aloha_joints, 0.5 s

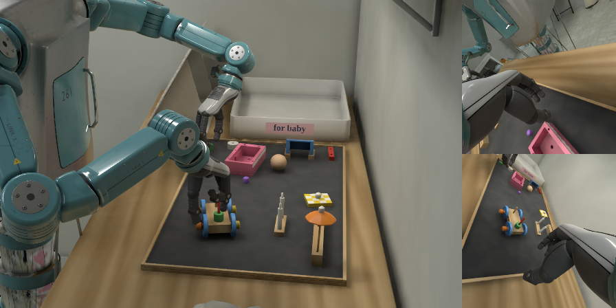R joints 37 40 -38 115 57 -72 -7, 448 -146 132, 0 0 -100, 58 81 0, 39, tips 15 9 124, 15 84 126, 6 44 74. L joints 60 67 -72 91 114 -81 -104, 373 342 98, 1 -1 -100, 49 87 -1, 29, tips 15 -25 124, 24 -69 125, 6 -69 126. Torso joints 328. Base. Camera 659 -1489 791, -12 92 -37, 99 13 1
[1.052, 1.172, -1.253, 1.587, 1.985, -1.418, -1.823, 0.30, 0.015, -0.025, 0.124, 0.024, -0.069, 0.125, 0.006, -0.069, 0.126, 0.644, 0.707, -0.663, 2.009, 0.997, -1.263, -0.117, 0.41, 0.015, 0.009, 0.124, 0.015, 0.084, 0.126, 0.006, 0.044, 0.074, 0.328, 0.000, 0.000, 0.000]

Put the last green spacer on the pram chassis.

[1.036, 1.191, -1.250, 1.288, 1.874, -1.702, -2.401, 0.30, 0.015, -0.025, 0.125, 0.024, -0.069, 0.125, 0.006, -0.069, 0.126, 0.644, 0.707, -0.663, 2.009, 0.996, -1.263, -0.117, 0.41, 0.015, 0.009, 0.125, 0.015, 0.084, 0.126, 0.006, 0.044, 0.075, 0.328, 0.000, 0.000, 0.000]
